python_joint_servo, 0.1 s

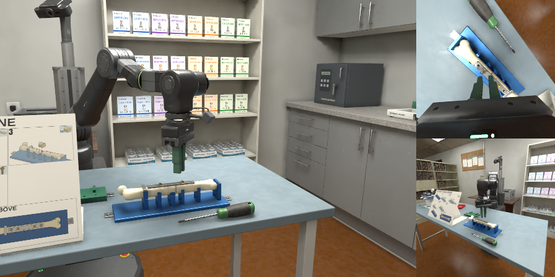R joints -29 58 32 0 89 159, 706 282 961, 0 0 -100, 77 -64 0, 13. Torso joints 392. Base. Camera 1522 51 1227, -91 35 -21, 36 93 1
arm.servo_j([-0.505, 1.018, 0.565, -0.004, 1.554, 2.775])
arm.gripper.move(0.013)
torso.move(0.392)
base.move(0.000, 0.000, 0.000)

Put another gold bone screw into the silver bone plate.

arm.servo_j([-0.480, 0.944, 0.627, -0.003, 1.567, 2.488])
